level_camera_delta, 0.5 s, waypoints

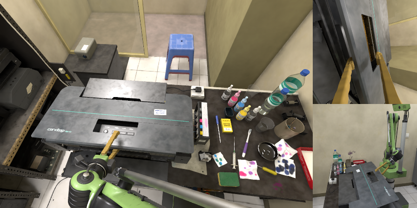R -196 664 209, 8 67 73, 7 -74 67, 63. Camera 958, -3 86 51, 100 4 0

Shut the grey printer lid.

R499550495501500500499
